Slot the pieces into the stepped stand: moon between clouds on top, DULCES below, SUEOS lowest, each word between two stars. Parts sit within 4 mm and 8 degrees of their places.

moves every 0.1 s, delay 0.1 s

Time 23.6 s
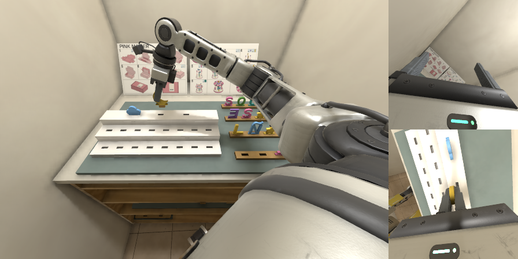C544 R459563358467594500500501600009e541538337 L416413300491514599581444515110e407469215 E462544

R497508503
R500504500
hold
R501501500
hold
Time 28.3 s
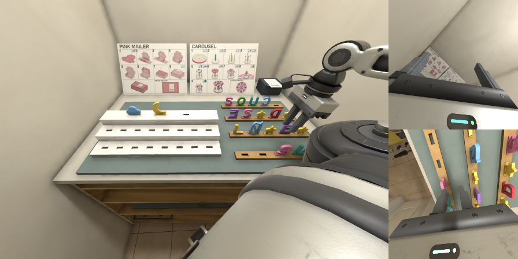C544 R584573327493600500500500600028e611510257 L416414300491514599581444515110e407469215 E462544

R560520486500500495500e499507477
R554520487500500495500e499506483
R540518490
R525514493500500498500
R512508497
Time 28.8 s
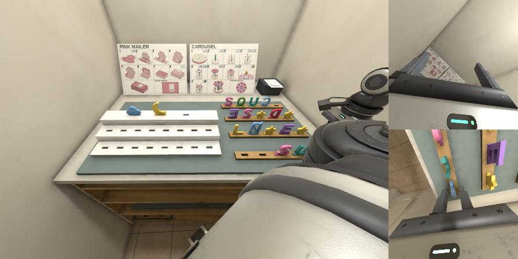C544 R611584320499600500500500600028e611513249 L416414300491514599581444515110e406469215 E462544

hold
hold
hold
hold
R500511500
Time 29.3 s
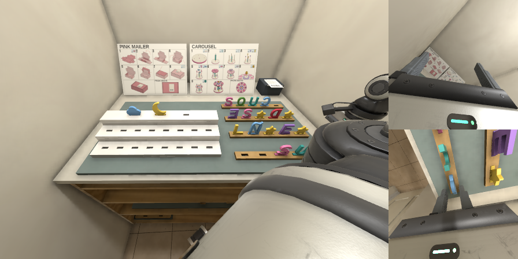C544 R613585319500600500500500600028e611513249 L416414300491514599581444515110e406469214 E462544

R500522500
R500522500
R500514500500500500472
R500507500
hold
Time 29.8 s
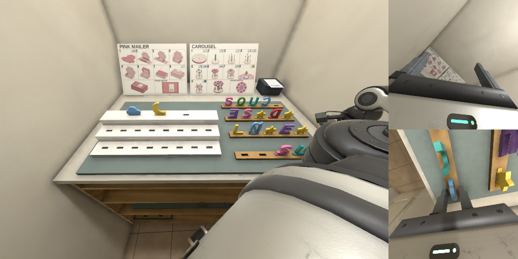C544 R613593320500600500500500600008e611515251 L416414300491514599581444515110e406469215 E462544

hold
R500499500
R500486500
R499468500
R498450500e496487492
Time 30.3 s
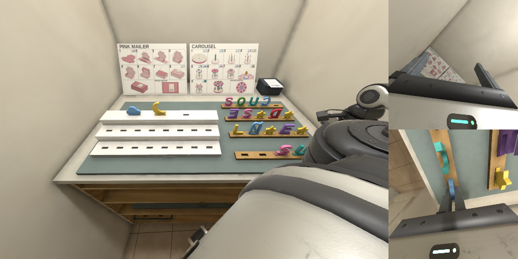C544 R612587320500600500500500600008e611513250 L416414300491514599581444515110e406469214 E462544

R494441502
R477447507
R458459513
R444474518
R438486520
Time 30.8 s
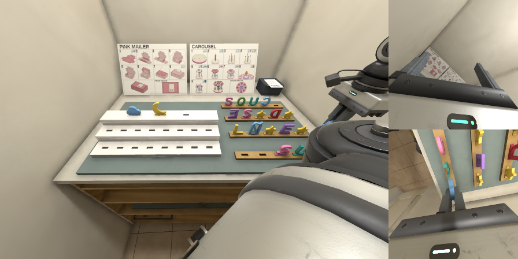C544 R597563325500600500500500600008e610505254 L416414300491514599581444515110e406469215 E462544

R437494520
R436497520
R436499520
R436500520e494511558
R436500520e489520564
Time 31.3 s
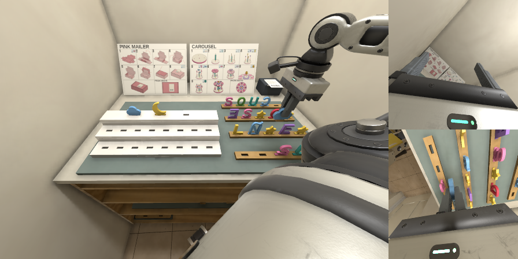C544 R563561335500600500500500600008e609505279 L416414300491514599581444515110e406469215 E462544

R437500520
R440500519
R443500518500500500500
R444500518
R443501518e447546555
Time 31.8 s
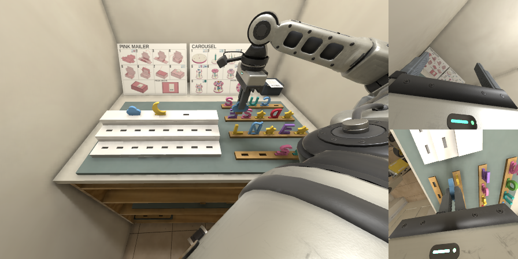C544 R532560346500600500500500600008e593526315 L416414300491514599581444515110e406469215 E462544

R440500519e442528546
R437499519e441510538
R436502519e445494530
R437506519e448487523
R447511517e457485516
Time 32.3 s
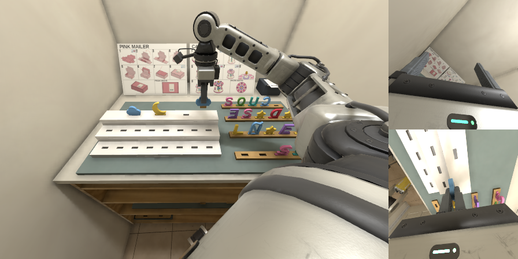C544 R499561356501600500500500600008e563531334 L416414300491514599581444515110e407469215 E462544

R463518512e472494508
R480518507e487501503
R492513502
R498507500
R500503500
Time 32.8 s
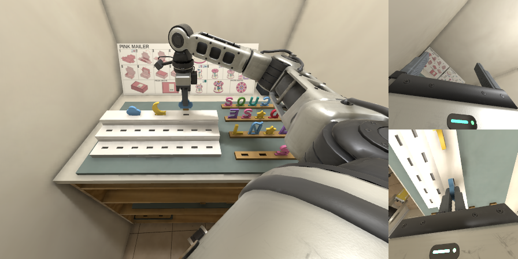C544 R488568359500600500500500600008e554530336 L416414300491514599581444515110e406469215 E462544

hold
R500501500
hold
hold
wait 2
R501509499
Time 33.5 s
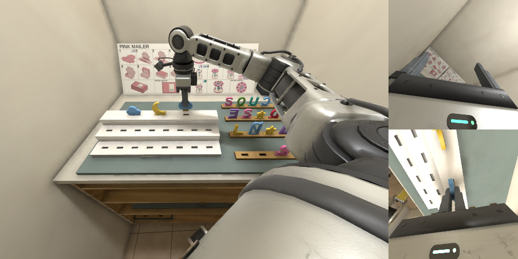C544 R488568360500600500500500600008e554530336 L416414300491514599581444515110e406469215 E462544

R501517499
R501518500
R500513500
R500509500
R500505500
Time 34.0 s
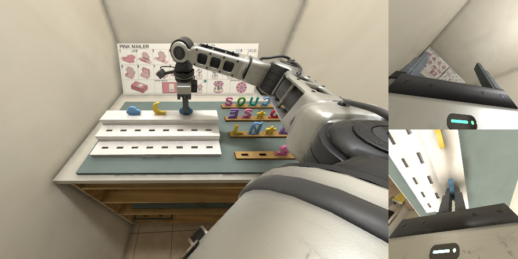C544 R488576359500600500500500600008e556533336 L416414300491514599581444515110e406469215 E462544

R500502500
hold
hold
R500501500500500500520
hold
R500500500
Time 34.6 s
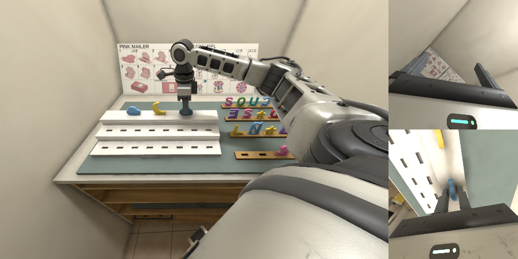C544 R488576359500600500500500600028e556533336 L416414300491514599581444515110e406469215 E462544

hold
R500492500
R501478500
R512467502500500501500
R530464506500500503500
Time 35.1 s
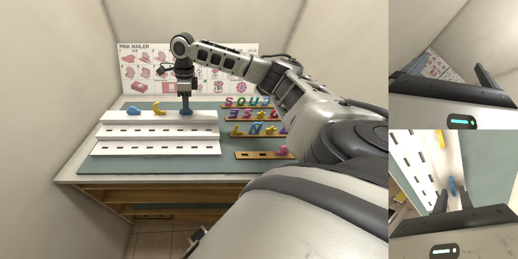C544 R490568360500600500500500600028e557530336 L415414300491514599581444515110e407469215 E462544

R547473509500500504500
R557488510500500505500
R560502510500500505500
R560511510499500505500
R559516511499500505500
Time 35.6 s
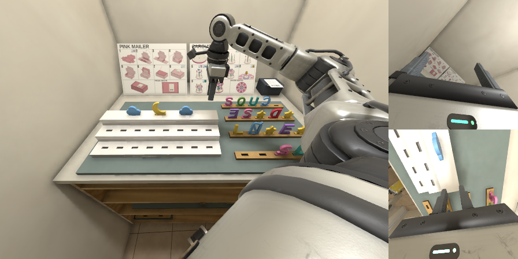C544 R519563364491600500500500600028e581528325 L416414300492514599581444515110e406469215 E462544

R559519511500500505500
R559521510500500504500
R558521510500500504500
R558521510500500505500
R558521511500500505500
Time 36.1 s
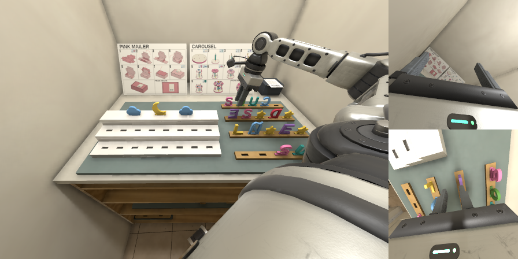C544 R550574370481598500500500600028e598524308 L416414300492514599581444515110e406469215 E462544

R557521510500500504500e512497484
R554520510501500504500e508500489
R545516508501500504500
R532512505
R518507503500500501500
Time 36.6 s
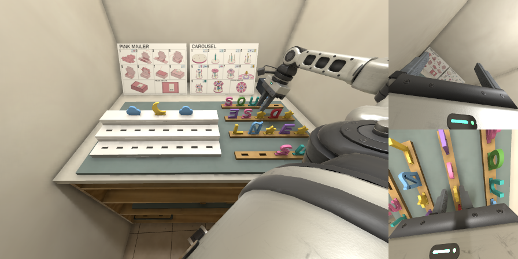C544 R576584374474597500500500600028e602523303 L416413300491514599581444515110e406469215 E462544

hold
R501501500
hold
R500500500
R500506500
R500518500
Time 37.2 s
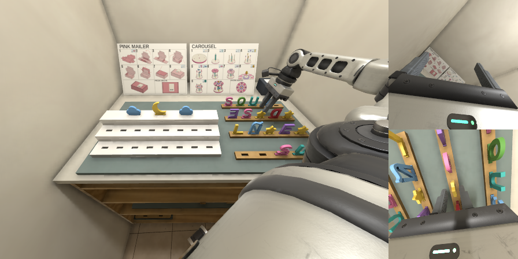C544 R578584375474597500500500600028e602523303 L416414300491514599581444515110e407469215 E462544

R500524500
R500520500
R500511500500500500472
hold
R499501500
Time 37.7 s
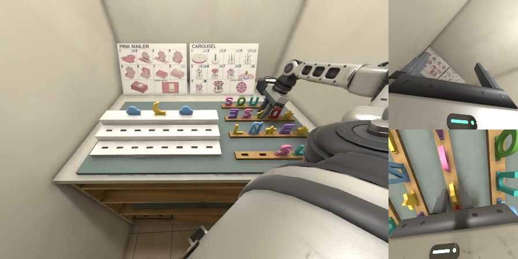C544 R578593374474597500500500600011e601524305 L416414300491514599581444515110e407469215 E462544

hold
R500492500
R500477500
R499459500
R498445500
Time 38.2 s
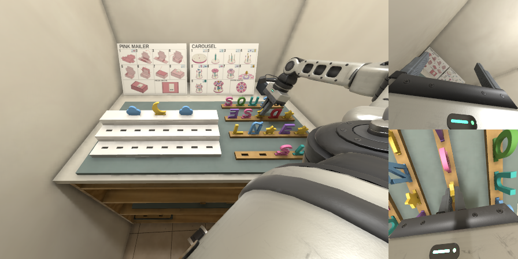C544 R578587374474597500500500600008e602523303 L416414300491514599581444515110e406469214 E462544

R488443498
R470450494
R453463491
R443474489
R439483489
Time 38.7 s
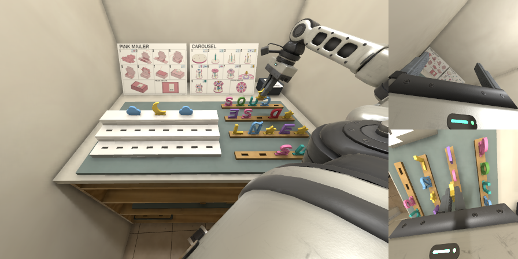C544 R563562372474597500500500600009e600523306 L416414300491514599581444515110e407469215 E462544

R437489488
R436492488
R436493488
R437493488
R437494488e469504528 Le500499500
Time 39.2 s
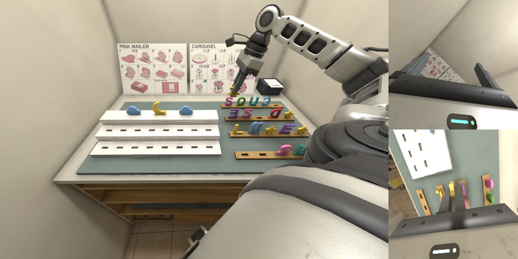C544 R529556366474597500500500600009e590526318 L416414300491514599581444515110e407469215 E462544

R436493488e465502528
R437493488e460501528
R437494487
R437494488
R437494488
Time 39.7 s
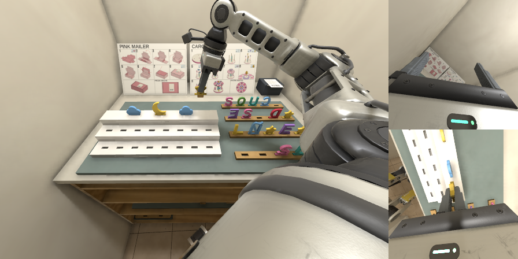C544 R495552359474597500500500600009e567527332 L416414300491514599581444515110e407469214 E462544

R437494488
R436495488
R436496488e443491507
R436498488
R437500488
